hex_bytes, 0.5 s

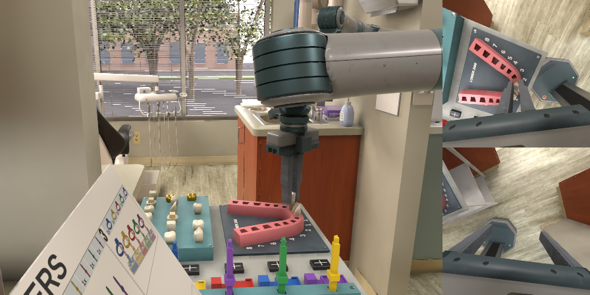R 345 146 1241, 0 100 0, 44 0 90, 128. L 170 338 862, 0 100 0, 83 0 56, 15. Base. Camera 374, 0 24 97, 100 0 0

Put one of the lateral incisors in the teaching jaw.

8008008008008008000007FE8028AB800800800EE1800800800
